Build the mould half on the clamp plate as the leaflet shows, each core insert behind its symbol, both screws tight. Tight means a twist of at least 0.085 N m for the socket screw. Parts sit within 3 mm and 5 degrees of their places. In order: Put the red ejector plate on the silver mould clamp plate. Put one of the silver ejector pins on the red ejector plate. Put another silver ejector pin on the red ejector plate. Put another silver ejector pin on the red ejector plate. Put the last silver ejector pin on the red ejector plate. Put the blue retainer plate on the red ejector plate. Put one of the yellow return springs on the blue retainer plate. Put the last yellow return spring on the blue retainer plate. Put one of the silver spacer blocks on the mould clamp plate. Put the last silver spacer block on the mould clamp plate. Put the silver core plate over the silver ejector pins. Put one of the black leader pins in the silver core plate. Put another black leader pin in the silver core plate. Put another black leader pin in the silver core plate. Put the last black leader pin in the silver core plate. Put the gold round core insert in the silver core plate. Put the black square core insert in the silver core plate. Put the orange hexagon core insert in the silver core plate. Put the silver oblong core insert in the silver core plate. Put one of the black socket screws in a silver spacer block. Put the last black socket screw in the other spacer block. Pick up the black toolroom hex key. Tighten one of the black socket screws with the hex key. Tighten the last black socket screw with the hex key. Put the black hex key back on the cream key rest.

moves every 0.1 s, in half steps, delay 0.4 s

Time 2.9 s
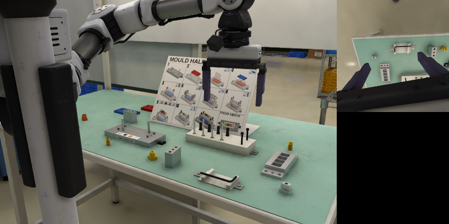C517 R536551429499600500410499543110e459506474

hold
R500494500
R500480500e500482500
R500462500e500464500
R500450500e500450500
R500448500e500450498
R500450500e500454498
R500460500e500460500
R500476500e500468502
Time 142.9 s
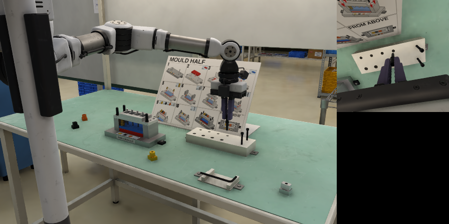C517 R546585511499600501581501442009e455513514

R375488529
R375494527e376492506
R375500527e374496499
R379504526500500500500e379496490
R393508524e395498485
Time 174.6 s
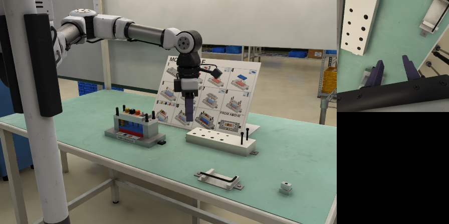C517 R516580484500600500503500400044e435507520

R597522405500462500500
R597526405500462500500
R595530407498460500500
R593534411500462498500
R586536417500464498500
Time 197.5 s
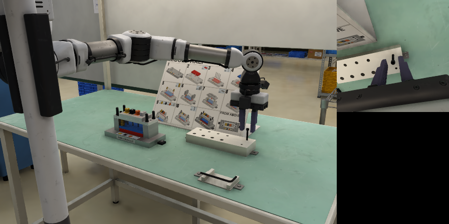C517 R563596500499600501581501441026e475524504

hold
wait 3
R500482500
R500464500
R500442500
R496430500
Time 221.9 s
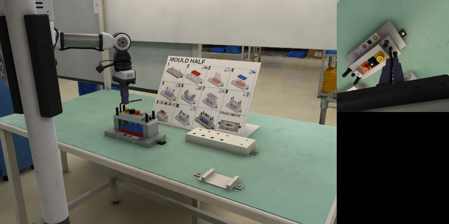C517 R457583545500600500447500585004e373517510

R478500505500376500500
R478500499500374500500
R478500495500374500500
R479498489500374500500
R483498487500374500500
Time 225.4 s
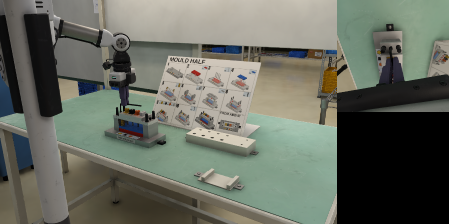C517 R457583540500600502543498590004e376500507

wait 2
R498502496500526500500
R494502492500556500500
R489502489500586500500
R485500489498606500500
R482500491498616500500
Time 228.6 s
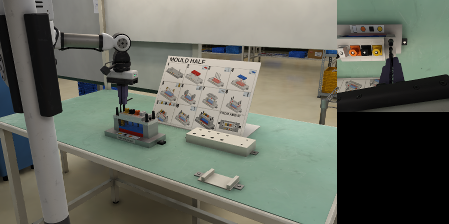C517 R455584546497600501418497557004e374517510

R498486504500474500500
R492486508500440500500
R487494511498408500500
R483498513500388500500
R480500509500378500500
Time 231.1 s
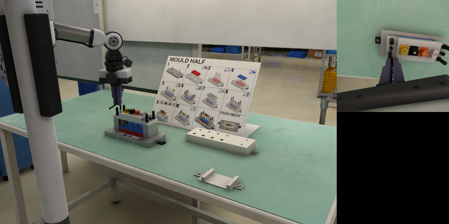C517 R451582537501600499599499483004e369503504

R511500509502416500500e505518510
R506500508500450500500
hold
R500500500
hold
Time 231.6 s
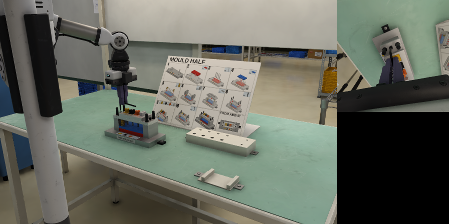C517 R456582539500600502559499581004e375500507

hold
R500504500
R500508500
R500510500
R498506500
R500504500
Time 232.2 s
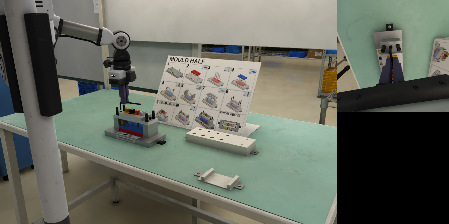C517 R457582540500600501547499588004e375500507

R500504500
R500506500
R500506500
R500504500
hold
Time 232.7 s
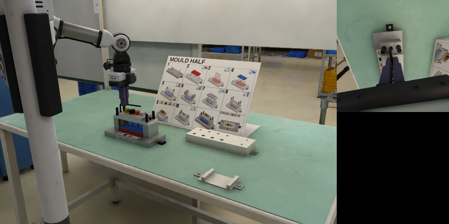C517 R457584540500600501547499588004e375501508

hold
R496502496500526500500
R494502492500556498500
R487502489500586498500
R483502489498604500500
R480502491500614502500
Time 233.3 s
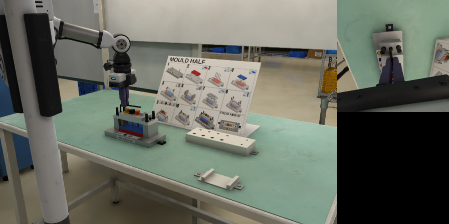C517 R457584539500600502551499586004e375501508

R478502495500616502500
R478502499500616500500
R478502503500616500500
R478502507500616502500
R481502511500616502500
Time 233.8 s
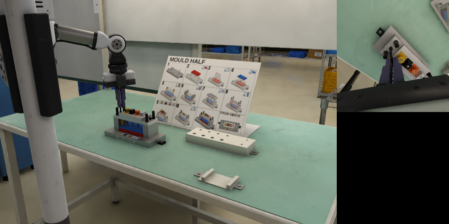C517 R453584537502600500597499526004e371504506

R483502515500616502500
R485502517500616500500e498522502
R489502519500616500500e500524504
R493502520500616502500
R497500520500616502500
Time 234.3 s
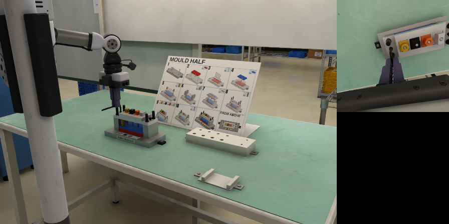C517 R448584539501600498567498425004e366509504

R501500522500616502500
R505502520500616502500
R509502520500618500500
R513502515500618500500
R517500513500616500500
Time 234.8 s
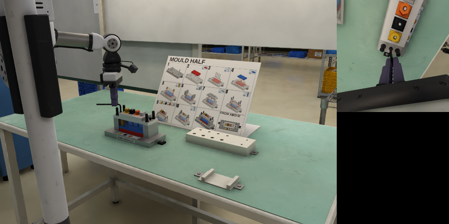C517 R447584544499600497473497404004e367514506

R518500509502616502500
R520500505502616500500
R520502501500616500500
R520502497500616500500
R520502491500616500500
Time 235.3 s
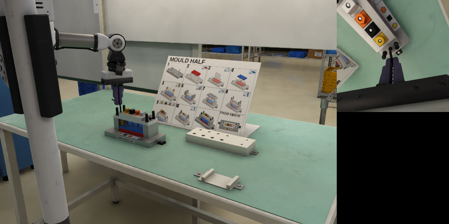C517 R451584547497600499404496472004e372516509

R517502489500614500500
R513502487498600500500
R509500487498578500500
R504496492498544500500
R500490496500512500500
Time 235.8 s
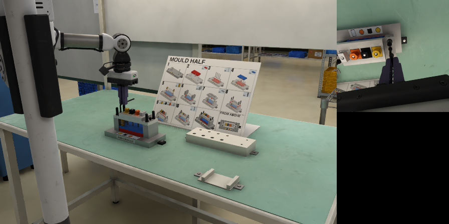C517 R455584547497600502418497557004e374517510

R496486502500474500500
R492486508500442500500
R489494513500410500500e500498500
R483498513500388500500
R478500509500376500500
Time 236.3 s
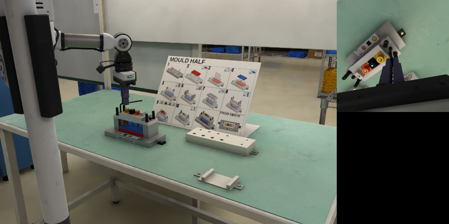C517 R456583545498600502447497585004e374517510

R476500505500374500500
R478500499500374500500
R480500495500374500500
R482498491500374500500
R481498487500376500500
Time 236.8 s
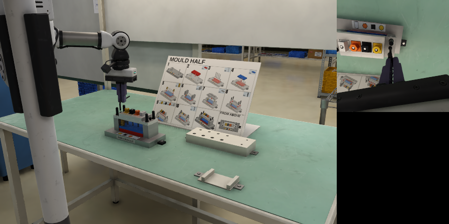C517 R452582547497600500400497508004e372515509

R485500483500376500500
R489500481500374500500
R495500478500374500500
R499500478500374500500
R503500478500374500500e494488492
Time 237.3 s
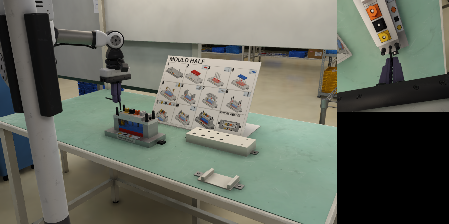C517 R448582545497600498438497422004e370513507

R507500480502374500500
R513500481502374500500
R517500483500374500500
R521500487500374500500
R522500493500374500500
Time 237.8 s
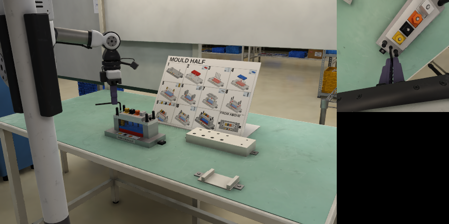C517 R447582540500600497550498413004e366508504

R522500499500374500500
R522500503500374500500
R522500507500374500500
R521500511502376500500e526480509
R515500511502392500500
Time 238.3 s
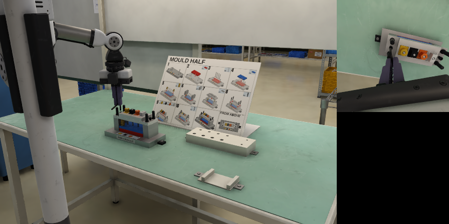C517 R452582537501600499600499504004e370502505

R511498511502416500500e512500507
R504498508500452500500e504508506
hold
R500500500500496500500
R500500500
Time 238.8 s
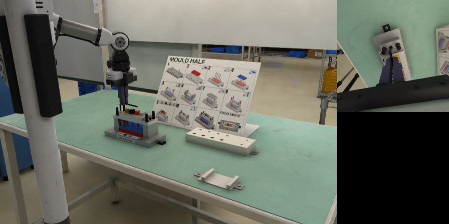C517 R456582539500600502554498584004e376497506

hold
R500502500
R500506500502500498500
R502508500
R500508500
hold
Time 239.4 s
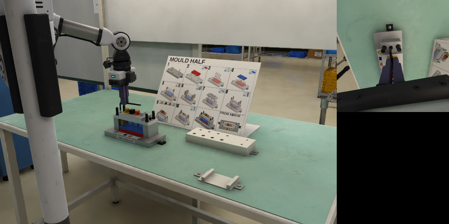C517 R457582540500600502546499589004e376498507

R500504500
R500506500
R500506500
R500506500
hold
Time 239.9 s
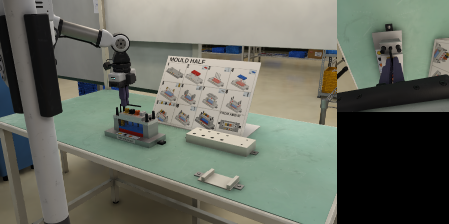C517 R457584540501600503546497589004e375499507

hold
R498502496500526500500
R494502492500556500500
R487502489500588500500
R483502489500606500500
R480502491500614500500
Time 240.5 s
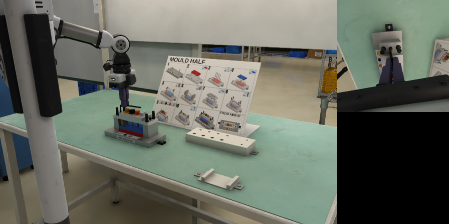C517 R457584540501600503547497588004e375499507

R478502495498616500500
R478502499500618500500
R478502503500618502500
R478502507500618502500
R481502511500618502500
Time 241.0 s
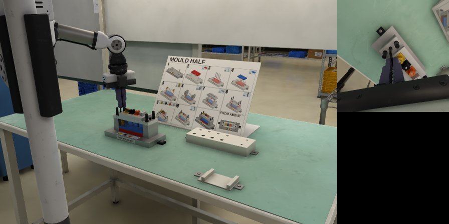C517 R454584537503600501593497536004e371503505

R483502515500616500500
R487502519500616500500
R491500520500616500500
R495500520500618500500
R499500522500618500500
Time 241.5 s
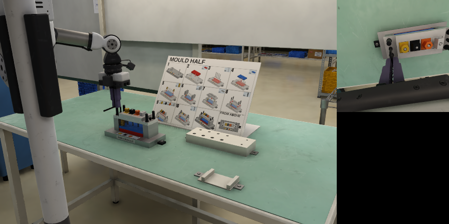C517 R448584538501600497573497432004e366509504

R503502522500618500500
R507502520500616500500
R511502517500616500500
R513502515500616500500
R517502511500616500500
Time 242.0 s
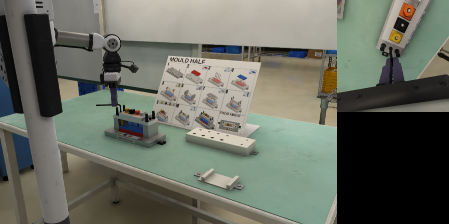C517 R447585543498600496482495402004e368513506

R518500509500616500500
R520500505500616500500
R520500501500618500500
R520500495500618498500
R520502491500616498500
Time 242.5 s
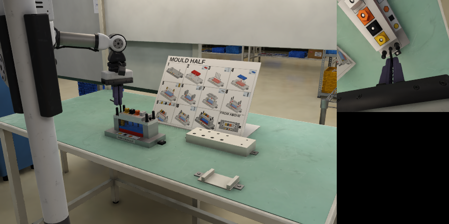C517 R450585547495600498407495462004e373515509

R517502487500612500500e504516504
R513502487498598502500e500512502
R507500488498578500500
R504496492498546500500
R500490498500514500500
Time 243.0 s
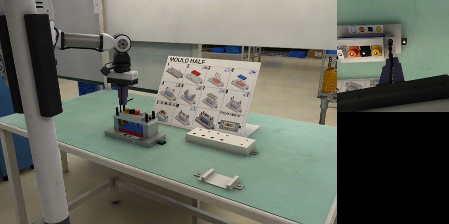C517 R455585547497600503419496558004e374517510

R496486504500474502500
R492486508500440500500
R489492511500408500500
R483498513500388500500
R479500511500378500500
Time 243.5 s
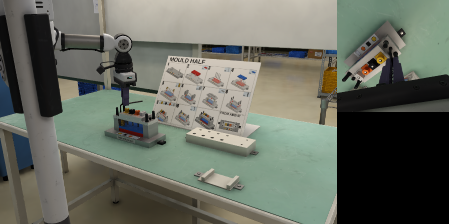C517 R457584545498600503452496587004e374517510

R478500505500374500500
R478500499500374500500
R478500495500374500500
R480500491500374500500
R481498487500374500500
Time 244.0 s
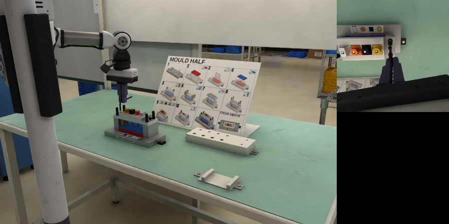C517 R454582547496600501405495530004e374515510

R485500485500374500500e481494487
R489500481500374500500
R495500478500374500500
R499500478502374500500
R505500478502376500500
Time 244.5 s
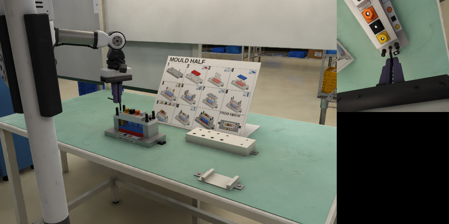C517 R448582545496600497438495422004e369511507

R507500478500374500500
R511500481500374500500
R515500483500374500500
R521500489500374500500
R522500491500374500500
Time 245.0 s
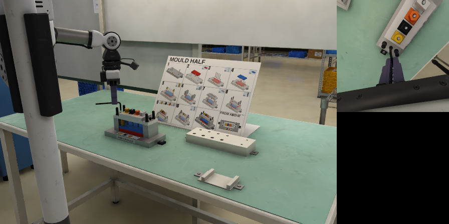C517 R447582540500600496539497408004e367507504

R524500497500374500500
R524498503502374500500e520474505
R522498509502374500500e526478509
R519500511500378500500e515504511
R515500511500394498500e511514511
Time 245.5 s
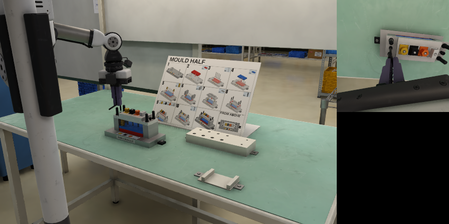C517 R452582537502600499600498492004e370500504

R511502509500416500500e511508509
R504500506500450500500
hold
R500500502500496500500
hold
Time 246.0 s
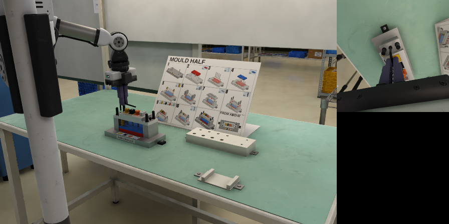C517 R456582539502600502560497580004e374500506

hold
R500504500500500500504
R500506500
R500508500
R500506500
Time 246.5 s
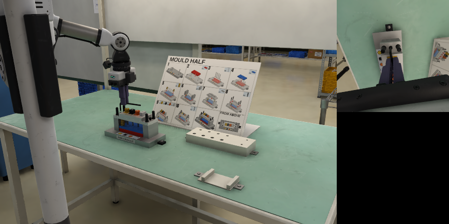C517 R457582540501600502547497588004e375499507

R500506500
R500504500
R500506500
hold
R500504500
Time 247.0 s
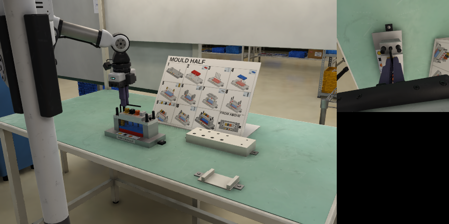C517 R457584540501600502547497588004e375500507

hold
hold
R496502496500526500500
R494502492500552500500
R489502491500580500500
R485502491500598500500
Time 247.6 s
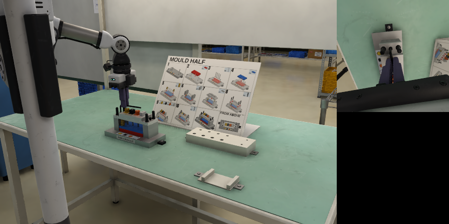C517 R457585540501600503547497588004e375500507

R482502491500608500500
R480502495500610500500
R478502499500610500500
R478502503500608500500
R480502507500608502500
